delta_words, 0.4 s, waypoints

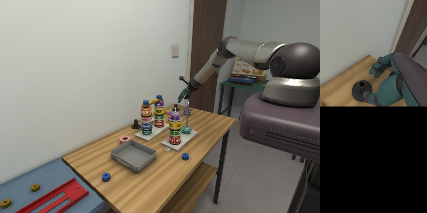R 149 401 1206, -50 86 9, 19 0 98, 38, tips 15 20 124, 24 73 125, 6 73 125, -10 40 66, -22 39 60. Base. Camera 1283, 0 35 94, 100 0 0

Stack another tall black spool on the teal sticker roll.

R left 6 down 10 away 2 tipaway 0 open 1t500499500i500500500m500500500r500500499l500500500
